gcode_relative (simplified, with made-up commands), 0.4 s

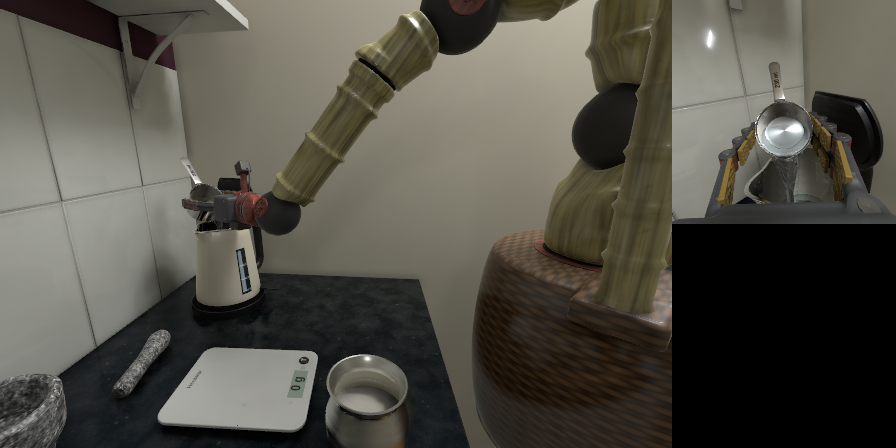R 695 416 268, 98 18 -4, 18 -98 -5, 76. Camera -79 620 400, 77 -59 -25, -61 -79 -1

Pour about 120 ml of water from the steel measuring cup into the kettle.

G91 G1 X-2.8 Y-2.3 Z-0.7 A2.0 B-10.5 C-1.1 S66.6
